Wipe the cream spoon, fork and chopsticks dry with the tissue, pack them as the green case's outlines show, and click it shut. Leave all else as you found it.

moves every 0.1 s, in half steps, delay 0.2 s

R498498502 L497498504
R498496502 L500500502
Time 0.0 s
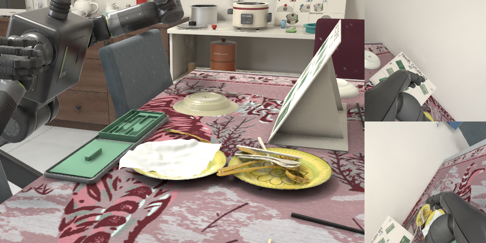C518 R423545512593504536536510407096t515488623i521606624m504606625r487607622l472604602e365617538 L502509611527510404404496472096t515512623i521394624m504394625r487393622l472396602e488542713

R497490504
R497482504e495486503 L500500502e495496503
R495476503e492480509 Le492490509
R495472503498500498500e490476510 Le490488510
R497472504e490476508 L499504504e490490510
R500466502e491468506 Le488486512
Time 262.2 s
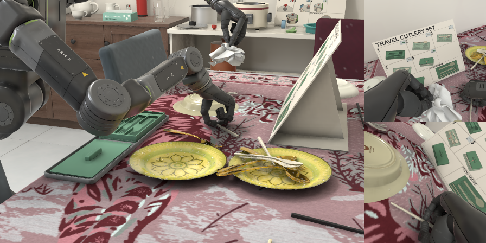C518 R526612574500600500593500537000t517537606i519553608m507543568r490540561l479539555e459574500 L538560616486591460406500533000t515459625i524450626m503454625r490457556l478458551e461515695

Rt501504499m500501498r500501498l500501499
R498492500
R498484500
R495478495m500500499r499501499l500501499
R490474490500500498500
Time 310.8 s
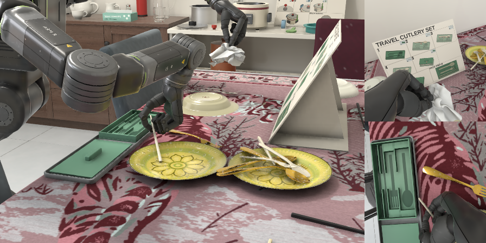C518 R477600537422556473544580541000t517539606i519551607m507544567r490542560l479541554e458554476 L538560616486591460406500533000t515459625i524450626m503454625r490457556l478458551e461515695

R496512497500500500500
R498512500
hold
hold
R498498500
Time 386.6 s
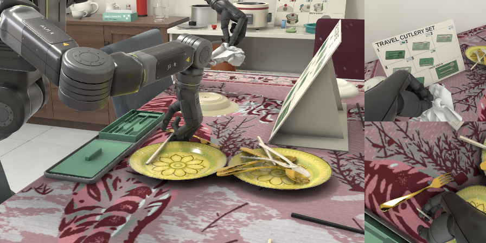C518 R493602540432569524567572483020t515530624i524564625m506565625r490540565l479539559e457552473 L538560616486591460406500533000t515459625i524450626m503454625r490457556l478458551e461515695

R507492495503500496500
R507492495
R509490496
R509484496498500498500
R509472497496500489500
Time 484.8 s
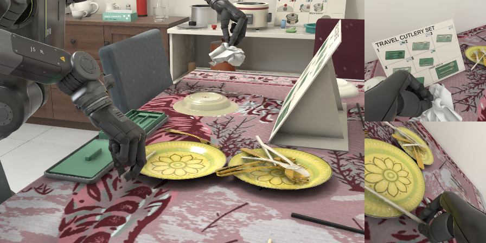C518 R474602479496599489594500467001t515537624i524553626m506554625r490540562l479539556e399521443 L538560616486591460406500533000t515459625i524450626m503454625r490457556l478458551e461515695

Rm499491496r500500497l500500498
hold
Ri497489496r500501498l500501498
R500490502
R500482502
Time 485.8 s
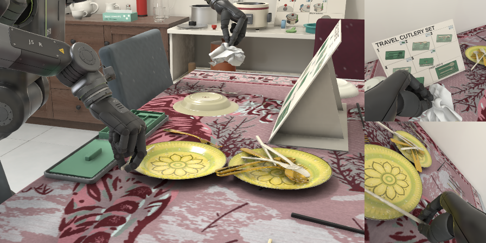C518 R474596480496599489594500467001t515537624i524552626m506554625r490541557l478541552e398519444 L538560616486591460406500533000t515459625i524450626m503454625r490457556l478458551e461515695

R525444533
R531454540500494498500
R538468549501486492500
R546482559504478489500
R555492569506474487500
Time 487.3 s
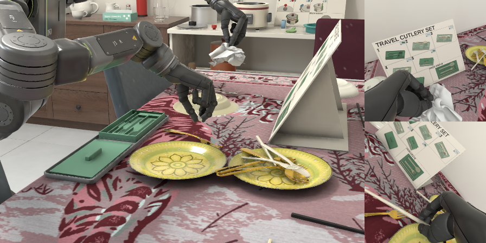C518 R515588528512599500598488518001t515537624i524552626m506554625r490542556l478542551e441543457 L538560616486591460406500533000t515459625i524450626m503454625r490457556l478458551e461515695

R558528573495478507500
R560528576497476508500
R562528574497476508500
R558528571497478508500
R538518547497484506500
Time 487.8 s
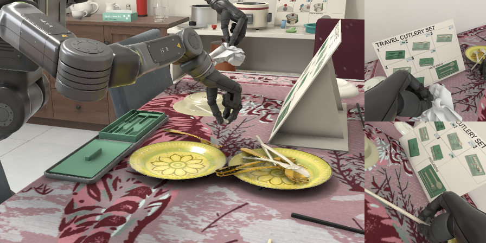C518 R531597548504600498592497539001t515537624i524552626m506554625r490542556l478542551e460547475 L538560616486591460406500533000t515459625i524450626m503454625r490457556l478458551e461515695

R515506519
hold
hold
R498498498
hold
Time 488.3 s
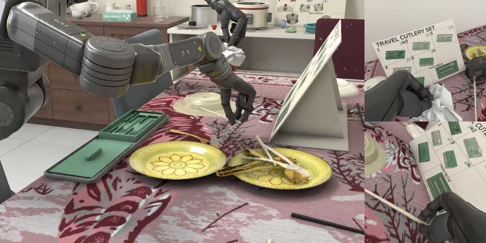C518 R536599554501600496589500546001t515537624i524552626m506554625r490542556l478542551e466548482 L538560616486591460406500533000t515459625i524450626m503454625r490457556l478458551e461515695

hold
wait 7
R500508500500504500500
R500520500500506498500
R500526500500508498500
R500522500500508500500e501506508
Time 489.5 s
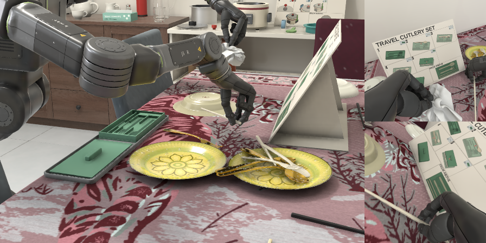C518 R537601554502600496590500544001t515537624i524552626m506554625r490542556l478542551e465549482 L538560616486591460406500533000t515459625i524450626m503454625r490457556l478458551e461515695

R500518500500506500500
R500514500
R496514499
R498508500
hold
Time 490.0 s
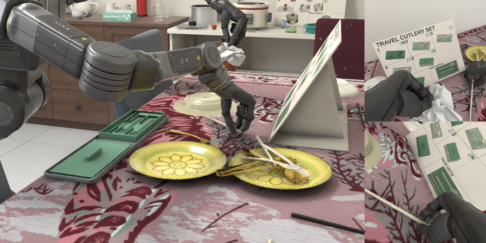C518 R537607554502600496592500540001t515537624i524552626m506554625r490542556l478542551e465551484 L538560616486591460406500533000t515459625i524450626m503454625r490457556l478458551e461515695

R498502498
hold
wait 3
Rt502514495i498493497m499494497r500501500
Rt501504499i500498499m500498499r500501500
Rt500499500i500501500m500501500r500499500
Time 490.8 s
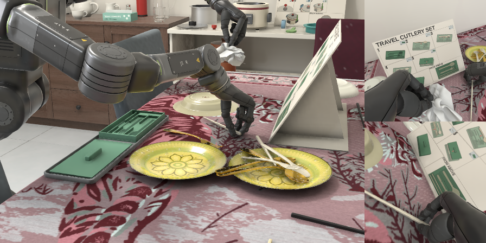C518 R537607554502600497592499540001t514537624i524552626m506554625r490542556l478542551e465551484 L538560616486591460406500533000t515459625i524450626m503454625r490457556l478458551e461515695

Rt500499500i500502500m500502500r500499500
Rt500499500i500503500m500502500
Rt500498500i500503500m500502500
Rt501494500i501510501m500506500r500500502l500499501
Rt501491500i501514500m500507500r500500504l501498503
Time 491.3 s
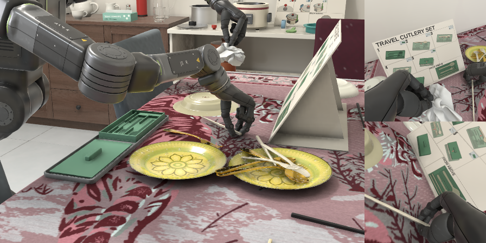C518 R537607554502600497592499540005t514535624i524553626m506556625r490542556l478542551e465551484 L538560616486591460406500533000t515459625i524450626m503454625r490457556l478458551e461515695

Rt501491500i500514500r500499503l501498506
Rt501493500i499511499r500499506l500499504
Rt501495500i499506499
Rt500501500i500501500r500500506l500499504
Rt500503501r500500503
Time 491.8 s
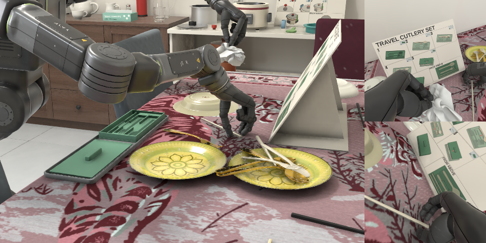C518 R537607554502600497592500540024t515527624i523568625m506563625r490540562l478540556e465551484 L538560616486591460406500533000t515459625i524450626m503454625r490457556l478458551e461515695

Rl501499503
Ri500497501
hold
Ri500496500
Rt500507498i500499499m500498499l500500499
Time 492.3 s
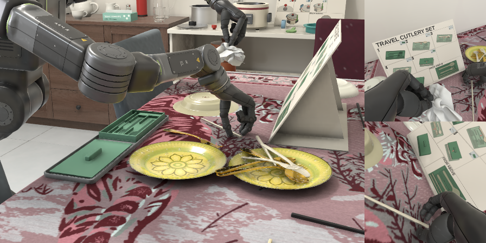C518 R537607554502600497592500540022t515528625i524567625m506563625r490540566l479539560e465551484 L538560616486591460406500533000t515459625i524450626m503454625r490457556l478458551e461515695

Rt501511497i500497498m500496498r500500497l500500498
Rt500502499i500499500m500501500r500500501l500501500
Rt500498501m500502501r500500501l500500501
Rt500494501
R498490500t500496501i500501501
R498476500t500496501
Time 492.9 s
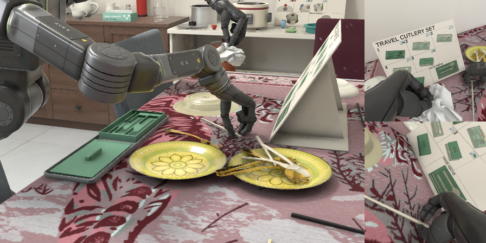C518 R537607554502600497592500540015t515533624i524563625m506563625r490540566l478539560e465551484 L538560616486591460406500533000t515459625i524450626m503454625r490457556l478458551e461515695

R498458500t500499501
R496446497
R495436495t500501500
R492428488500498500500
R473436471505490495500
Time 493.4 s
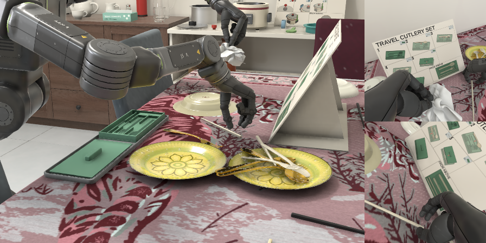C518 R537599554502600496592500540019t515529625i524564626m506564625r490540566l478539560e466547482 L538560616486591460406500533000t515459625i524450626m503454625r490457556l478458551e461515695

R456448450510480490500e449476424
R443464431512476488500e427478410
R440472424515474486500
R437476422515472486500
R438476426515472486500
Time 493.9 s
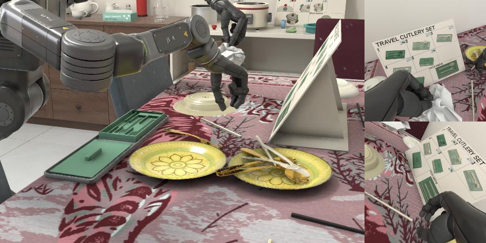C518 R528585543510599504585490552019t515530625i524564626m506564625r490540566l478539560e451541463 L538560616486591460406500533000t515459625i524450626m503454625r490457556l478458551e461515695

R436476424514474488500
R436476424514474488500
R438476424515472486500
R442476427513474486500
R462482451510484492500
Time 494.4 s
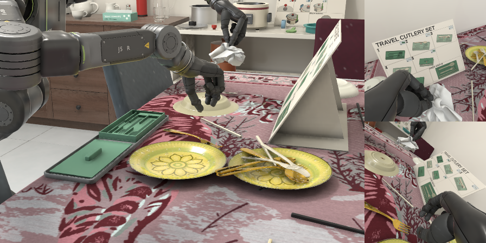C518 R512579524519596520568473568019t515530625i524564626m506564625r490540566l478539560e424533448 L538560616486591460406500533000t515459625i524450626m503454625r490457556l478458551e461515695

R485492481505492497500
hold
hold
hold
hold
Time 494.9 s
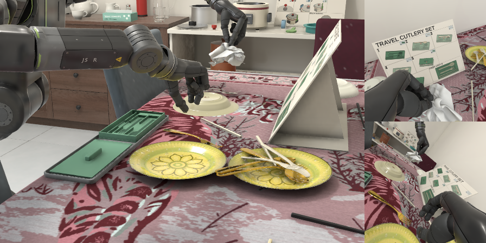C518 R506576516522594527559465573019t515530625i524564626m506564625r490540566l478539560e416531445 L538560616486591460406500533000t515459625i524450626m503454625r490457556l478458551e461515695

hold
hold
hold
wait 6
L497514461508488499500e518476477
L494532420516474499500
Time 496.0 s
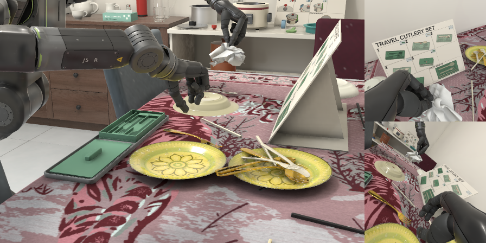C518 R506576516522594527559466573019t515530625i524564626m506564625r490540566l478539560e416531445 L538560616486591460406500533000t515459625i524450626m503454625r490457556l478458551e461515695

L490538395520470500500
L492538397520470500500
L494538399520470500500
L493538401520470500500e555486384
L493538401520468500500e550490369
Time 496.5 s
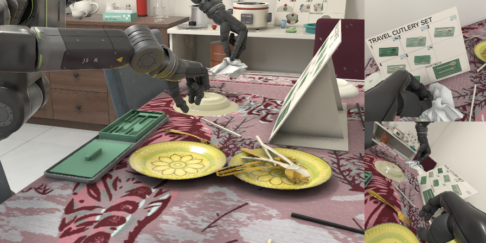C518 R506576515522594527559466573019t515530625i524564626m506564625r490540566l478539560e416531445 L537569595493596472401496511000t515459625i524450626m503454625r490457556l478458551e475507675

L493538401521468498500e541500359
L491540401520470500500e533516351
L493538403520470500500e519524349
L495540414520470500500e506536353
L495538428519472497500e496556375
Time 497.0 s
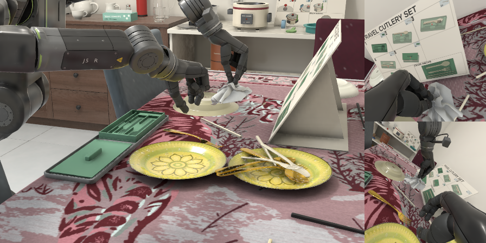C518 R506577515521594527559466573019t515530625i524564626m506564625r490540566l478539560e416531445 L536580569499599489401497483000t515459625i524450626m503454625r490457556l478458551e484509638

L493544450511484498500e496574418
L495554469e496578457
L500556490500498500500e495574483
L496558497e494574491
L498552502e492566497
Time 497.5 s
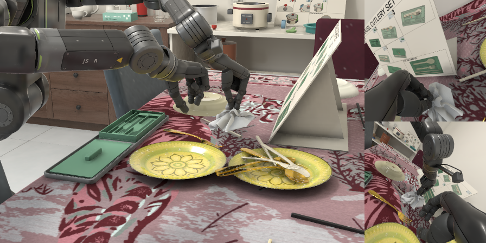C518 R506576515522594527559466573019t515530625i524564626m506564625r490540566l478539560e417531445 L535592555500600500405500468000t515459625i524450626m503454625r490457556l478458551e483526619

L498540502e492552499
L498528502e494538497
L497522504e494528499
L494512509e497520508
L489506518e500518520
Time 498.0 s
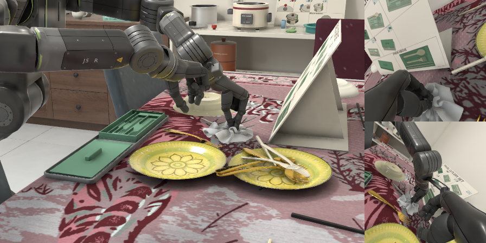C518 R506576515522594527559466573019t515530625i524564626m506564625r490540566l478539560e416531445 L535604555500600500405500467000t515459625i524450626m503454625r490457556l478458551e482539619

L486502524e501522529
L483500527e498526532
L481500527e496528532
L483500529e496528532
L483500527e497520530
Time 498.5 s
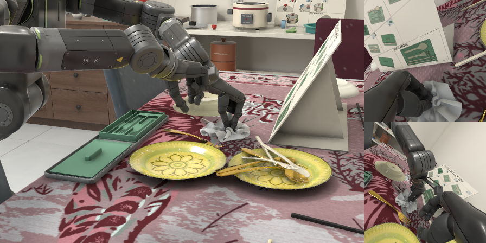C518 R506576515522594527559466573019t515530625i524564626m506564625r490540566l478539560e416531445 L532605560500600500405500467000t515459625i524450626m503454625r490457556l478458551e482545627

L483500527
L483500529
L483500529
L481500527
L483500527
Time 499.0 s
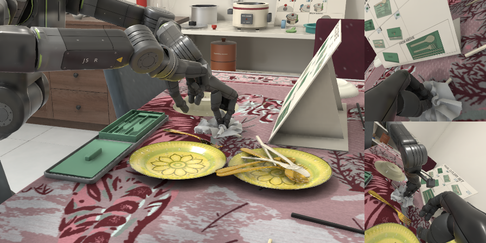C518 R506576515522594527559466573019t515530625i524564626m506564625r490540566l478539560e416531445 L528606566500600500405500467000t515459625i524450626m503454625r490457556l478458551e482548635

L483500527
L483500527
L483500529
L483500529
L483500527
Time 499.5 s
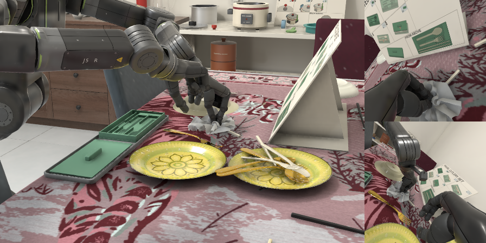C518 R506576515522594527559466573019t515530625i524564626m506564625r490540566l478539560e416531445 L524606573500600500405500467000t515459625i524450626m503454625r490457556l478458551e481549643

L483500527e500496524
L481500525e500494524
L481500527
L481500527
L481500527
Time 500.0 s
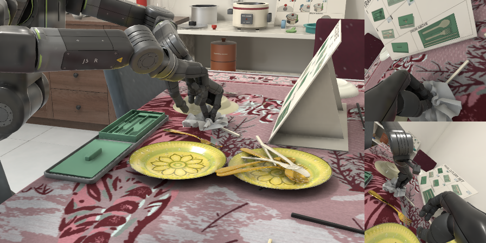C518 R506576515522594527559466573019t515530625i524564626m506564625r490540566l478539560e416531445 L519606580500600500405500468000t515459625i524450626m503454625r490457556l478458551e480548651

L481502527
L483502525
hold
L498500502
L506500489
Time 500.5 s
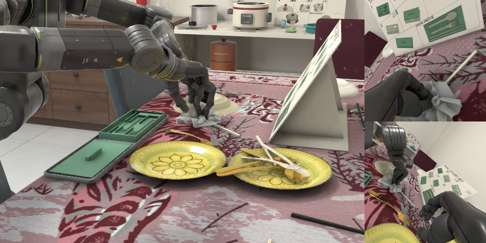C518 R506576515522594527559466573019t515530625i524564626m506564625r490540566l478539560e416531445 L515606586501600500405500467000t515459625i525450626m503454625r490457556l478458551e479549657

L514500478
L517500473
L517500475
L517500475
L516500477
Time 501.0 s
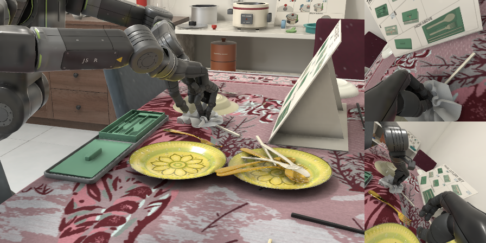C518 R506576515522594527559466573019t515530625i524564626m506564625r490540566l478539560e416531445 L518606582500600500406500467000t515459625i524450626m503454625r490457556l478458551e480549651

L511500484
hold
hold
hold
hold
